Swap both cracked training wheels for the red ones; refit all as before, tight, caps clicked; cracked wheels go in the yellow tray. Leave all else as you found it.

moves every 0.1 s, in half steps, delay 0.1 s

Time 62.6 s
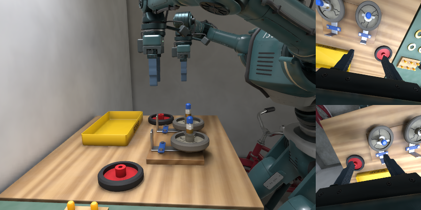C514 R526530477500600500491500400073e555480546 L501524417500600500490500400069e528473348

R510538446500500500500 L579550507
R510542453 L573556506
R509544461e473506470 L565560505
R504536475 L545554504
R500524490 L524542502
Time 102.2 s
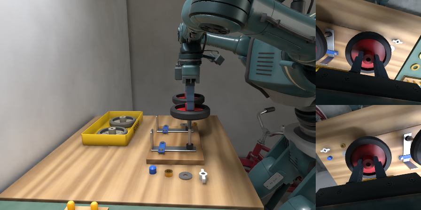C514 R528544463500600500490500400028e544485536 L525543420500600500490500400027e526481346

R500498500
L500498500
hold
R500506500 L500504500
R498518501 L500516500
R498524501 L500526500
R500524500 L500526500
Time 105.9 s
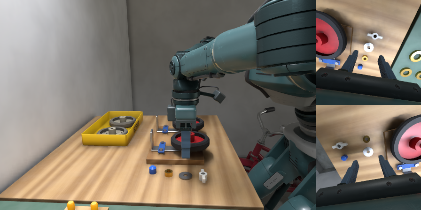C514 R528567494500600500490500400054e566500558 L518566390500600500490500400053e541496320

R499532498 L500532500
hold
R500500500
hold
R500500500 L500502500
R500510500 L500512500
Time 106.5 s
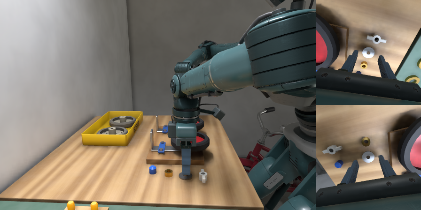C514 R528576494500600500490500400054e565503557 L518575390500600500490500400053e540500321

R501522502 L499522498e497502502
R501528502 L497526500
R502526499500502500460 L498526501500500500460
R500516500501502502460 L500518500500500500460
R500506500501500502460 L500506500500500500460
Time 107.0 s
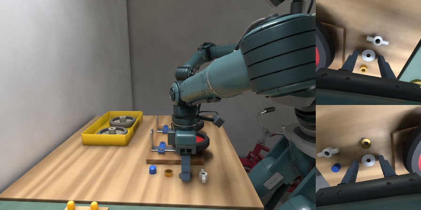C514 R528581494500600500490500401050e564505557 L518580390500600500490500400050e539502322

R500500500500500500460 L500500500500500500460
R500500500
hold
hold
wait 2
R500476500e501484502 L500476500
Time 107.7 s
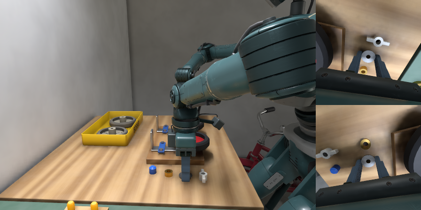C514 R528582494500600500489500401035e564506557 L518581390500600500490500400035e539502322

R500450500 L500450500
R502424499 L500424500
R502406499 L500406500
R502398499 L501398502
R502398496 L501398504e509458499
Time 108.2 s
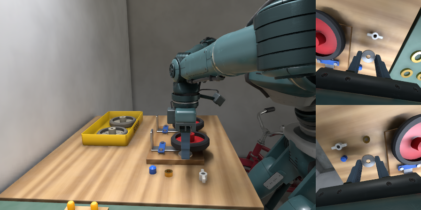C514 R528563494499600500489500401035e566499558 L517562390500600500490500400035e541496320

R501402484e494456492 L504402516e500454510
R500410466e478454479 L507410534e486452525
R500428441e457456464 L512428558
R500450418499498498500e441460449 L516450580
R501474406 L519474592
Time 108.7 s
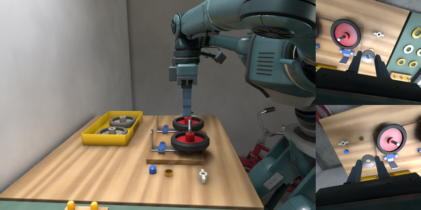C514 R528540484500600501489501401035e562487553 L520539399500600499490499400035e539484325

R500492404 L521490594
R500500418 L518500580
R501500440 L514502561
R501500467 L508500531
L501500509
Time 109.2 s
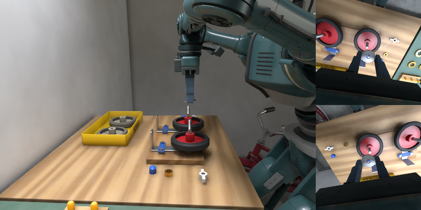C514 R528538463500600500490500400035e546482537 L525537420500600499490499401035e527478345

L500500500
hold
R500504500 L500504500
R498522501501500502500 L500522500e499504498
R498544501 L499544498e494514499
R498558501 L499558498e490526500
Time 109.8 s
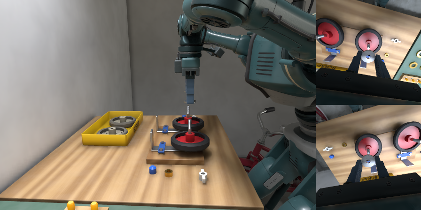C514 R528540463500600500490500401035e545483536 L525539420500600500490500400035e527478346

R497562500 L500562500e490526500
R500548500 L500548500
R500526500 L500526500
R500510500 L502510499
hold
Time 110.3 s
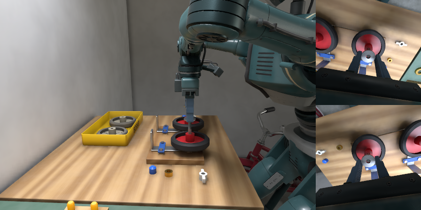C514 R528553463500600500490500400035e543489536 L524552420500600500490500400035e525484347

R500500500 L500500500
hold
R500504500 L500504500
R500526500 L500526500
R500548500e494518495 L500548500
R498548501 L498548501
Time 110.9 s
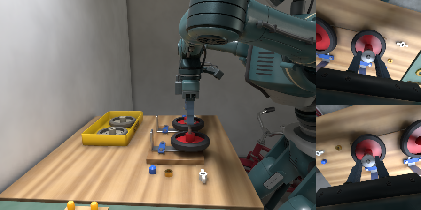C514 R528556463500600500490500401035e543491536 L525555420500600500490500400035e524485347

R498536501500500500518 L500536500501500502518
R500518500 L500518500
R500504500 L500504500
R500498500
R500492500 L500492500
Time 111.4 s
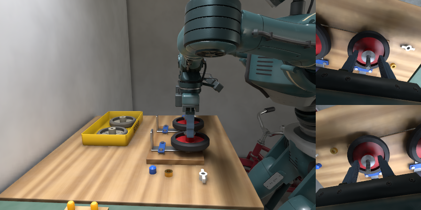C514 R528564463500600500490500400053e542494535 L524563420500600500490500400053e523490347

R500472500 L500470500
R501450502500500500487 L500448500500500500487
R502434503 L499432496
R504430509 L493430487
R515450538 L475450462e525480460
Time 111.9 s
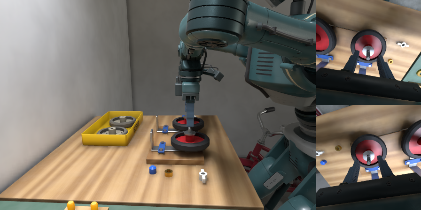C514 R528554463500600500490500401042e543489536 L524552420499600500490500400043e525485346

R526476570 L456476433e534496438
R532496588 L446496415e539516430
R534512591 L444510412499500498500e538524436
R531540584 L450536420e533528447
R525566568 L459564433e524534461
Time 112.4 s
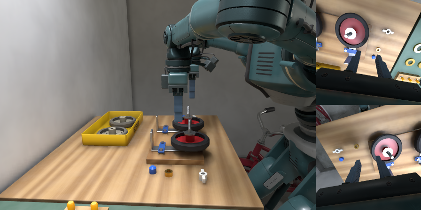C514 R535548481499600500490500400040e560489552 L513546402500600500490500400040e534485330

R515586541 L472586458e508542480
R507594520 L486598481e495540496
R501584509 L494588492
R500562503 L499564498
R500532500 L501534502
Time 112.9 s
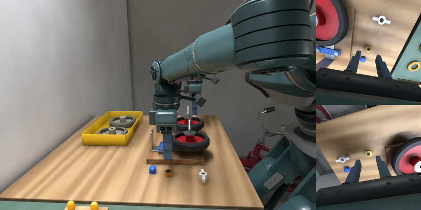C514 R539569492500600500490500400040e569500559 L506568392501600500490500400040e536496325

hold
R499500498 L500500500
hold
R500502500 L500502500
R501514502 L500514500
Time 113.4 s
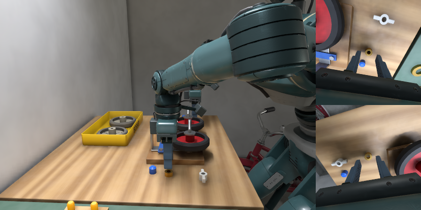C514 R539574491500600500490500400040e568502559 L507573392500600500490500400040e535498326

R503528500 L499528498
R502534499 L499534498
R500532500500500500460e492504496 L500532500500500500460
R500520500e495504496 L500520500
R500508500e499504498 L502508499
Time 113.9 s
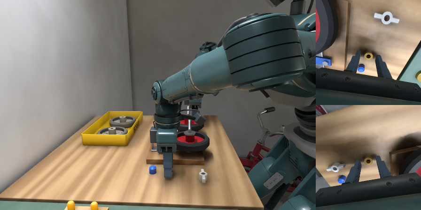C514 R539581492500600500490500400037e567504558 L506579392500600500490500400037e534501327

R500502500
hold
hold
hold
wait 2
R500480500 L498478501
